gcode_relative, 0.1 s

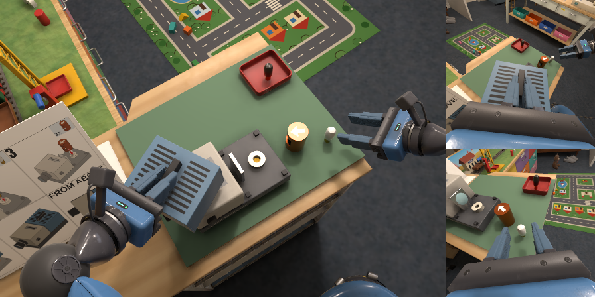R 509 -306 105, 77 27 -57, 33 -94 0, 46. L 620 72 257, 30 -76 -57, -93 -37 0, 14. Camera 391 70 807, 35 -18 -92, -63 -78 -8

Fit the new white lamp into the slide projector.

T1 G91 G1 X0.3 Y0.5 Z-1.3 A-0.1 B-0.1 C0.3 S45.8
T2 G91 G1 X0.0 Y0.0 Z0.0 A0.0 B0.0 C0.0 S0.0
